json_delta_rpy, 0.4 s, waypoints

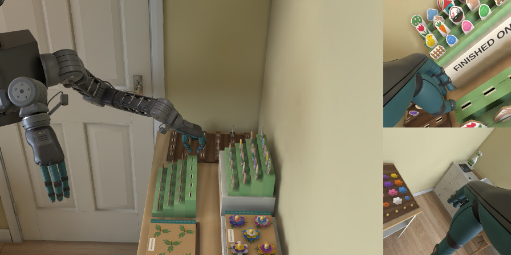R 611 69 463, 0 0 -100, 100 0 0, 96, tips 15 -12 123, 21 106 124, 4 106 125, -13 107 122. L 228 666 132, -4 15 -99, -48 -87 -12, 16, tips 15 -32 124, 24 -62 125, 6 -62 125, -10 -40 66. Base. Camera 1518 -62 1151, -74 41 -53, 48 88 1

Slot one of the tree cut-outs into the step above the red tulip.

{"right": {"position": {"x": -0.2, "y": -0.2, "z": -0.4}}, "left": {"position": {"x": -132.2, "y": 67.7, "z": -18.0}, "rotation": {"roll": 2.7, "pitch": 4.6, "yaw": -2.0}, "grip": 0.17, "thumb": {"thumb_x": 0.0, "thumb_y": 0.2, "thumb_z": 0.0}, "index": {"index_x": 0.2, "index_y": -0.2, "index_z": 0.0}, "middle": {"middle_x": 0.0, "middle_y": -0.1, "middle_z": 0.0}, "ring": {"ring_x": 0.0, "ring_y": 0.0, "ring_z": 0.1}}, "base": {"forward": 0.1, "left": 0.2, "turn_left": 0.0}}
